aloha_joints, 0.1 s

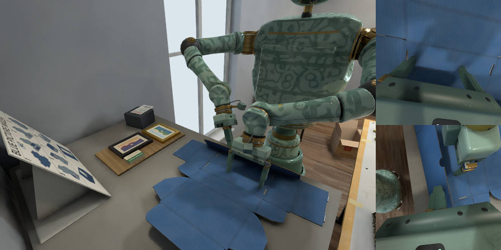R joints 100 33 -123 108 70 -34 2, 481 -58 56, 29 47 -83, 93 7 36, 0. L joints 79 13 -94 73 87 -86 93, 560 48 17, 25 1 -97, 4 -100 0, 105. Torso joints 349. Base. Camera 1012 248 474, -62 -62 -48, -69 72 -5
[1.382, 0.221, -1.640, 1.280, 1.526, -1.502, 1.628, 0.95, 1.738, 0.569, -2.145, 1.886, 1.219, -0.590, 0.030, 0.00, 0.349, 0.000, 0.000, 0.000]

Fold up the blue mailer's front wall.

[1.371, 0.214, -1.645, 1.261, 1.523, -1.494, 1.604, 0.96, 1.793, 0.590, -2.135, 1.990, 1.224, -0.701, 0.141, 0.00, 0.349, 0.000, 0.000, 0.000]
